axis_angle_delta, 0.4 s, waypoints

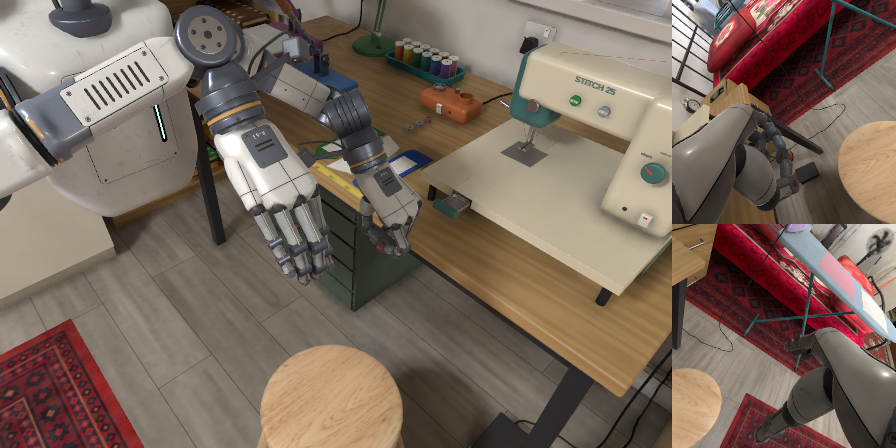R 451 40 998, 0 0 -100, 100 0 0, 96, tips 15 -12 123, 21 106 124, 4 106 125, -13 107 122, -28 104 102. L 424 238 830, 1 2 -100, -100 0 -1, 7, tips 18 -31 107, 18 -61 109, 6 -45 63, -10 -42 56, -22 -42 51. Camera 788 -188 1377, -56 50 -67, 66 75 1

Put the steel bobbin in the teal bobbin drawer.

right position: 0.0 0.0 0.0
left position: 0.0 8.5 3.6; rotation: -0.75 0.67 -0.03 0.5; gripper: 0.0; thumb: 0.0 -0.2 -0.3; index: 0.1 0.6 -0.4; middle: 0.0 0.0 0.0; ring: 0.0 0.1 0.0; little: 0.1 0.1 0.1
